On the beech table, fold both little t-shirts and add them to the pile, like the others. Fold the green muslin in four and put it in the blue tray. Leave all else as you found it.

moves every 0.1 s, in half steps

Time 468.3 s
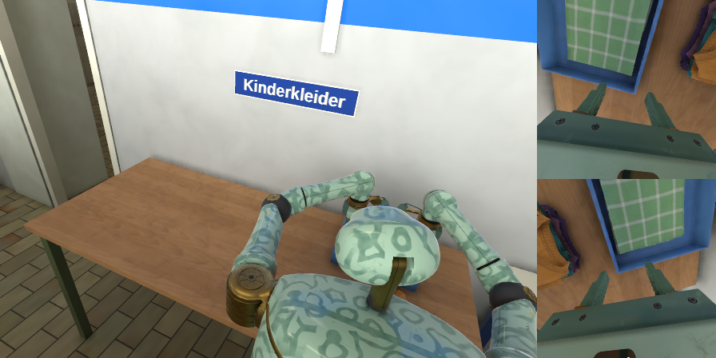C530 R633674443502599516540484590079e656647372 L584674465510599512459515410084e513636438

R505474472504498508540 L469474488497500493540
R506472470504498508516 L472474488497500493512
R506472470504498508500 L470472487499502494500
R506472470504498508500 L470472487499502494500
R506472470503500507500 L470472487497502493500
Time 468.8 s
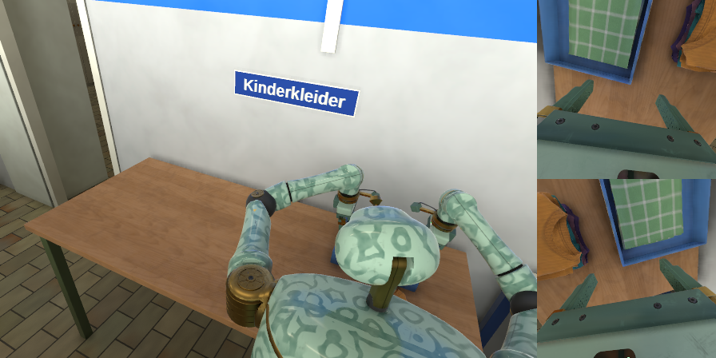C530 R635667436495598520540483590110e664645365 L577667462516598511459517410110e501633439

R506474470503500507500 L470472487497502493500
R503474471505498506500 L470474487497500493500
R503474471505498506500 L470474487497500493500
R506472470504498508500 L470472487497502493500
R506472470504498508500 L470472487497502493500
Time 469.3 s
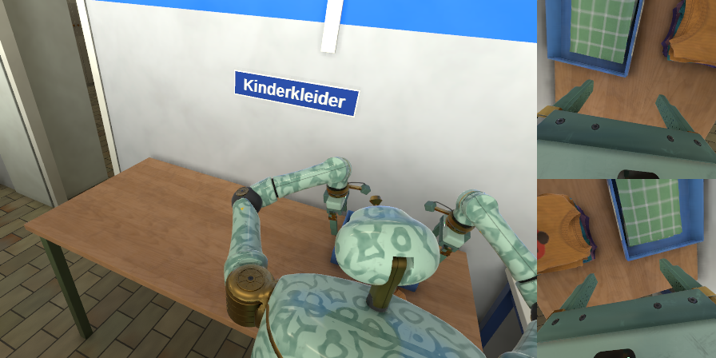C530 R636660428488596525540482590110e671643358 L569660458523597509459518410110e491631439

R506474470504498508500 L472474488499502494500
R505474472503498507500 L472474488499502494500
R505474472503498507500 L470472487497500493500
R504472469504498508500 L470472487497500493500
R504472469505498506500e514500476 L471472485497502493500
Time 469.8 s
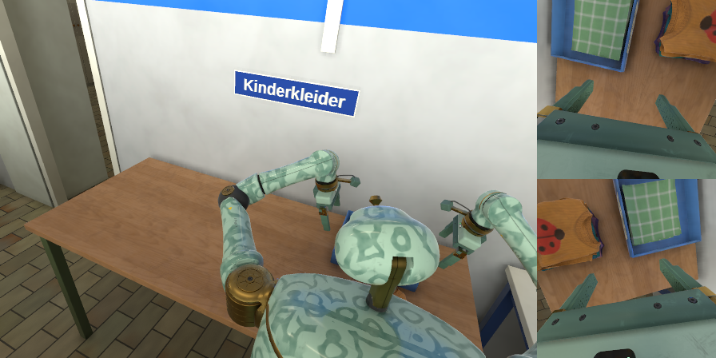C530 R638653420481594529540481590110e676641351 L561653455529595507460519411110e481629437

R506474470505498506500 L471472485499502494500
R505474472503498507500 L470474487499502494500
R505472472503498507500 L470474487497502493500
R505474472504500508500 L470474487497500493500
R505476472504500508500 L472474488499500494500
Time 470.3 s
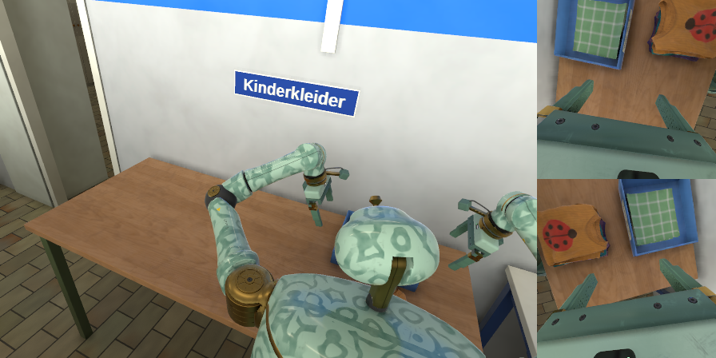C530 R639646413475591533541479589110e679639344 L553646451535593506460521411110e472628434

R504484481 L483484493
L495494497498502499500
hold
hold
hold
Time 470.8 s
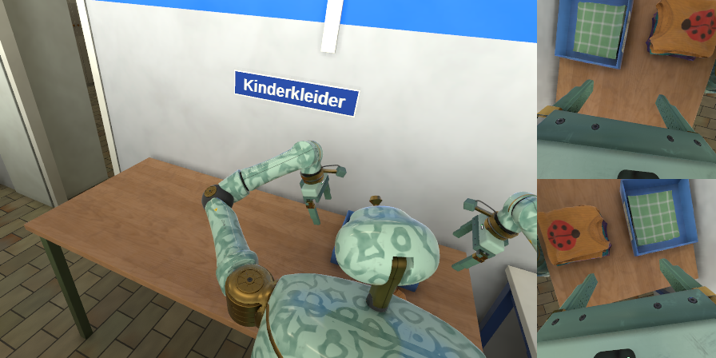C530 R640645411474591533541480589110e680639342 L552645451536593505459521411110e470627433

hold
hold
hold
L501500498
hold
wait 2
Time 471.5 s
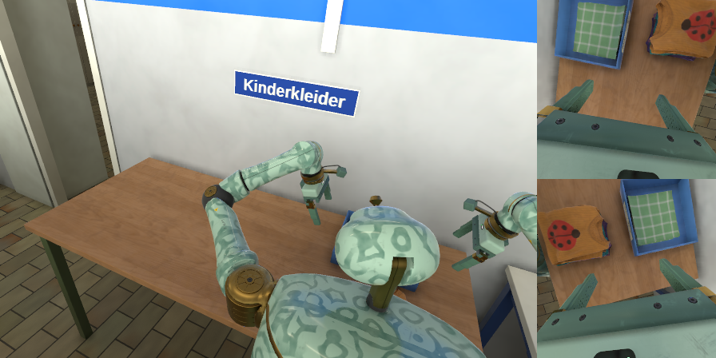C530 R640645411474591533541480589110e680639342 L552645451536593505459521411110e470627433

hold
hold
hold
hold
hold
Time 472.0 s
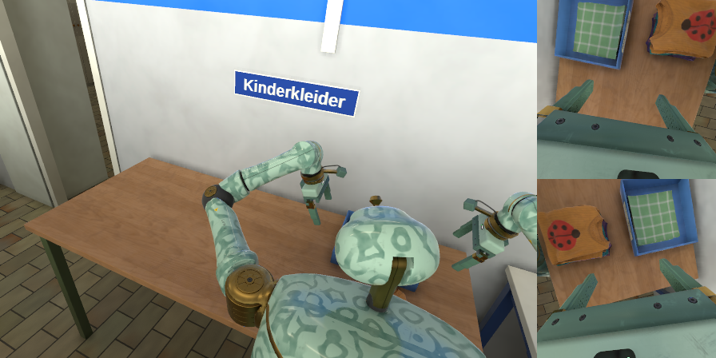C530 R640645411474591533541480589110e680639342 L552645451536593505459521411110e470627433

done
